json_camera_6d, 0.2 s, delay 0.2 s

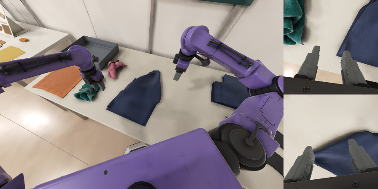R 206 -122 548, 5 42 91, -38 85 -37, 67. L -252 -43 567, 0 54 84, 96 24 -15, 42. Base. Head -17 57. Camera 1417, 0 -54 -84
{"right": {"position": [0.206, -0.122, 0.548], "rotation": [0.925, 0.323, -0.198, -0.376, 0.848, -0.373], "gripper": 0.067}, "left": {"position": [-0.252, -0.043, 0.567], "rotation": [0.281, -0.805, 0.523, 0.960, 0.238, -0.149], "gripper": 0.042}, "base": [0.000, 0.000, 0.000], "head": [-0.299, 1.000]}

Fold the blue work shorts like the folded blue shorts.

{"right": {"position": [0.242, -0.092, 0.515], "rotation": [0.923, 0.324, -0.208, -0.384, 0.780, -0.493], "gripper": 0.071}, "left": {"position": [-0.235, -0.027, 0.580], "rotation": [0.383, -0.775, 0.503, 0.924, 0.324, -0.205], "gripper": 0.039}, "base": [0.000, 0.000, 0.000], "head": [-0.299, 1.000]}
